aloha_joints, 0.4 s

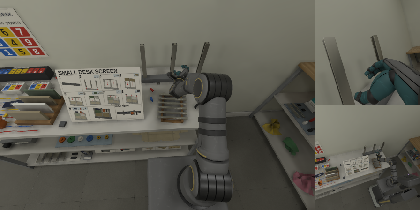R joints 7 46 13 100 30 -56 40, 683 -22 151, 91 23 -35, 33 -91 27, 44, tips 12 11 104, 17 67 105, 4 68 105. Torso joints 581. Base. Camera 13 154 694, 59 -4 -81, -6 -100 0
[0.125, 0.801, 0.225, 1.745, 0.516, -0.969, 0.696, 0.55, 0.012, 0.011, 0.104, 0.017, 0.067, 0.105, 0.004, 0.068, 0.105, 0.581, 0.000, 0.000, 0.000]

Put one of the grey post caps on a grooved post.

[0.191, 0.694, 0.153, 1.781, 0.310, -0.625, 0.563, 0.55, 0.012, 0.011, 0.104, 0.017, 0.067, 0.105, 0.004, 0.068, 0.105, 0.581, 0.000, 0.000, 0.000]
